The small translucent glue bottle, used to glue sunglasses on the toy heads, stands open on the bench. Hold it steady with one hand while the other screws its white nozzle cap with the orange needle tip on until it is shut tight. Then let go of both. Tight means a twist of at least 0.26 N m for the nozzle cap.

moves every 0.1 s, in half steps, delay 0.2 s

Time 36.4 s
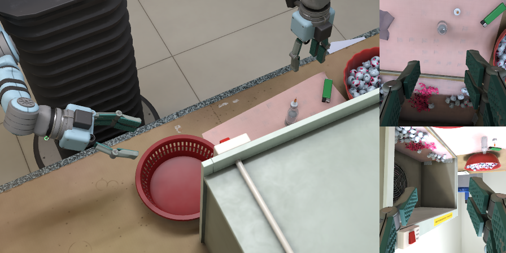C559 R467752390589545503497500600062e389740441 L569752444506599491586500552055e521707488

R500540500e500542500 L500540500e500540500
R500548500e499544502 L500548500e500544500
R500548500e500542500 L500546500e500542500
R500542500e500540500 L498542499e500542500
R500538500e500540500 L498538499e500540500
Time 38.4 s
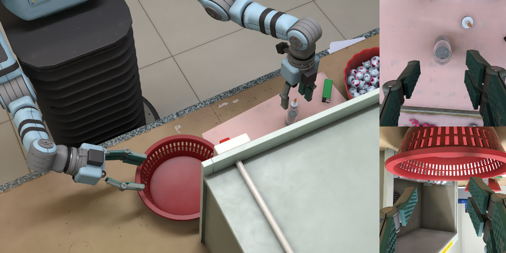C559 R467793390589545502497500600062e389781441 L569793444506599491586500552056e521748488

hold
hold
hold
L500520497500500500488
L502536494500502500481
L503538492
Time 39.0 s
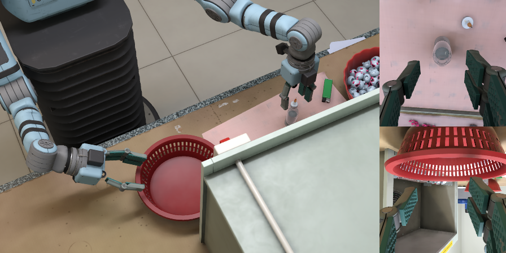C559 R467793390589545503497500600062e389781441 L569793444506599491586500552055e521749488

L502528494
L501516498
hold
hold
L500500500500500500473
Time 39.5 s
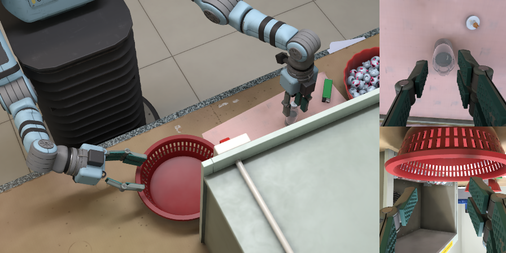C559 R467793390589545503497500600062e389781441 L569801443505599491586500551036e520748486

hold
hold
hold
hold
hold
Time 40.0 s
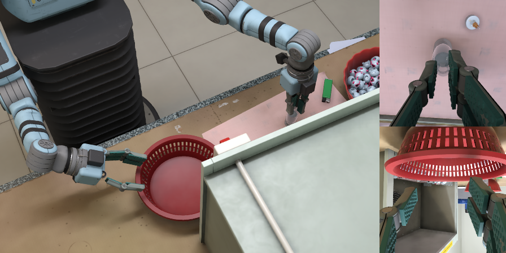C559 R467793390589545503497500600062e389781441 L569801443505599491586500551012e520748486

L498496499500500500497
R496500499 L490472487500500500497
R491498498 L477448471500502500497
R493498499500498500500 L456440453500508500497
L441442439500514500497
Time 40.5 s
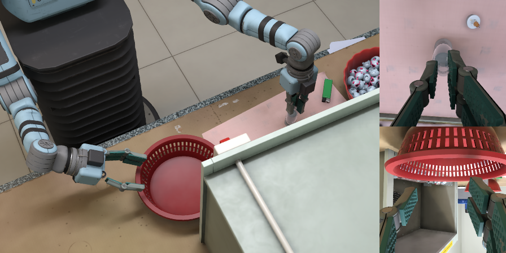C559 R467793390589545503497500600062e388782441 L568797441506599491586500551012e519747484

L429448432499516502497
L425456431499514502497
L422464431500514503497
L416468432500514503497
L412474434500512500497
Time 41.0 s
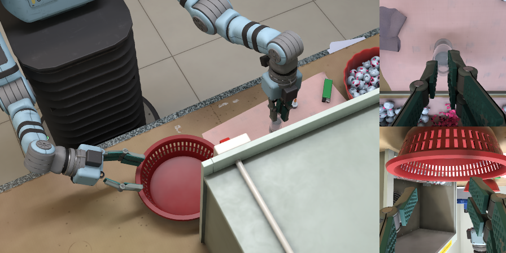C559 R466793390589545503496500600062e388781440 L551783424505599490592499540012e510744472

L410478437500512500497
L409482441499514502497
L406486444499514502500
L403492449499512502500
L402496453499514502500
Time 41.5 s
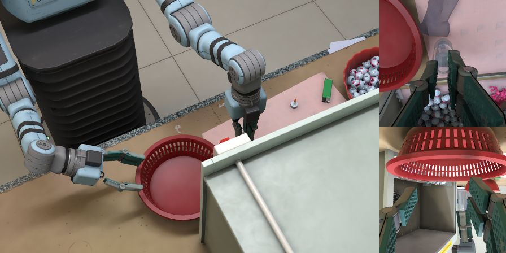C559 R466793390589545503496500600062e388781440 L526777406504599490596499528012e495742460

L399500457499516502500
L400504462500514503500
L398510468500516503500
L403514475499518502500
L417516483499518502500
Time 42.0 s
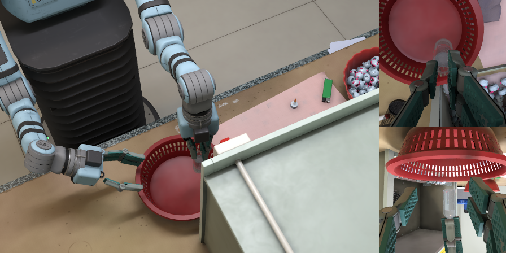C559 R466793390589545503496500600062e388781440 L499777394502599490599500515012e479741454

L435514492499518502500
L462510496
L488502499499504502500
hold
hold
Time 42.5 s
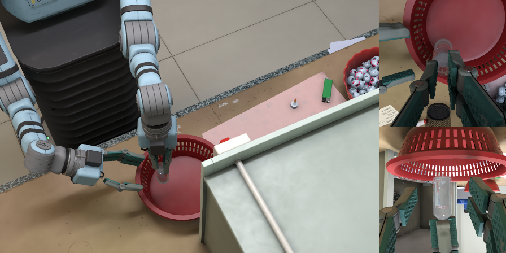C559 R466793390589545503496500600062e388781440 L481781391500599489600500502012e470743453

hold
hold
R523502500500500500497
R547506501500500500493
R557508502
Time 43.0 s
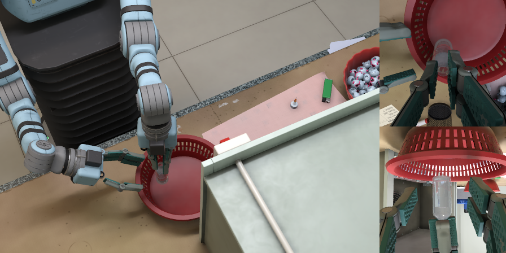C559 R466793390589545503496500600062e390781440 L481780391500599489600500501012e470743453

R556508500500502500497
R546506500
R533504500499502502460
R519502502499500502460
R506500502500500500460
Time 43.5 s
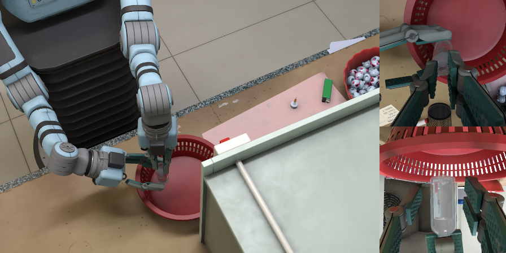C559 R480795390589545504496499600049e399776440 L482780391500599489600500502012e470743453

R500498500500502500470
L499500502500500500533
hold
hold
hold
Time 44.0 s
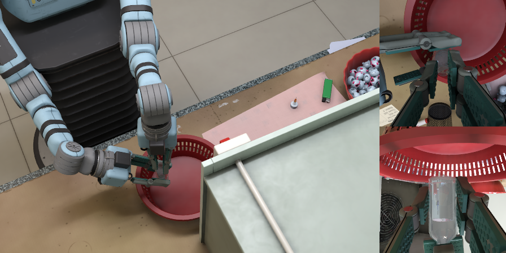C559 R482796390589546503497500600029e400776440 L482780391500599489600500501020e470743453

hold
L500500500
L503496500
L516478502503496500500
L531460506503488500500
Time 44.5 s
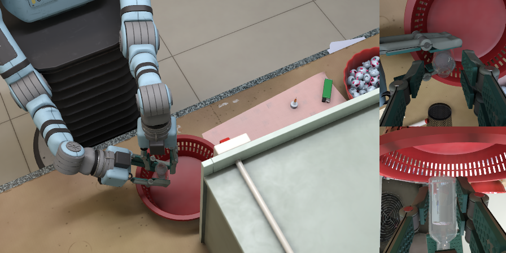C559 R482796390589546503497500600029e400776440 L482781391500599489600500501045e470743453

L544470509503460502500
L553492514502432504500
L559506518502420504500
L567514522502416504500
L572520528502416504500
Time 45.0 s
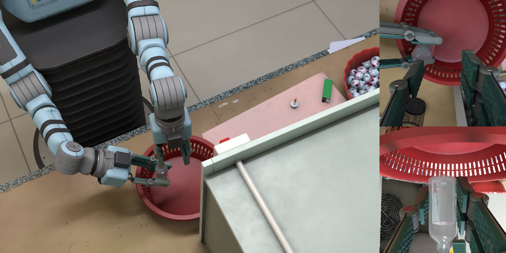C559 R482796390589546503497500600029e400776440 L492775394501600492592502538045e478739453

L577524535502414504500
L579526539500416503500
L581526543500418503500
L583528550500416503500
L585528554500416500500
